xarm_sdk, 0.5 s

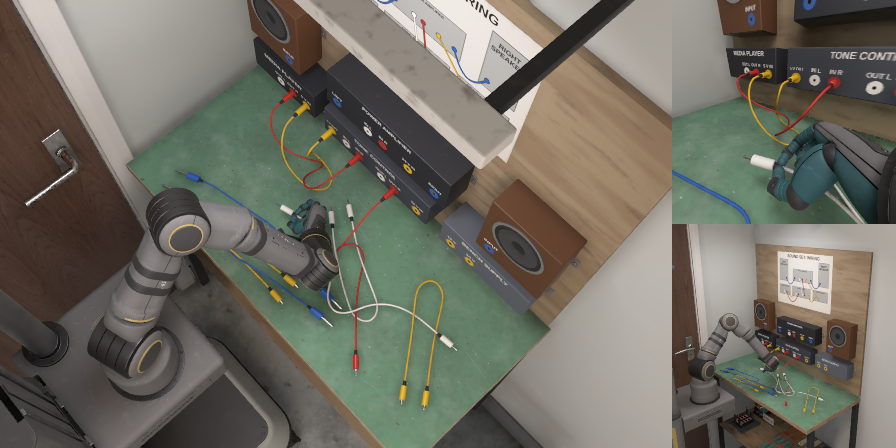R 479 38 44, -13 67 -73, 98 20 1, 0, tips 15 28 91, 16 42 92, 5 37 54. Base. Camera 86 -510 1593, 26 28 -92, 73 -68 0
arm.set_servo_cartesian([479.3, 37.9, 43.8, 179.5, -42.8, 101.7])
arm.set_gripper_position(0)
arm.move_thumb(14.9, 28.2, 91.0)
arm.move_index(16.3, 42.0, 92.4)
arm.move_middle(5.2, 36.6, 53.8)
base.move(0.0, 0.0, 0.0)

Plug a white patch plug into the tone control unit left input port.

arm.set_servo_cartesian([479.2, 36.9, 51.5, 179.6, -43.0, 101.9])
arm.move_thumb(15.4, 38.3, 86.4)
arm.move_index(18.0, 32.1, 85.9)
arm.move_middle(5.2, 37.6, 52.8)
base.move(0.0, 0.2, 0.0)
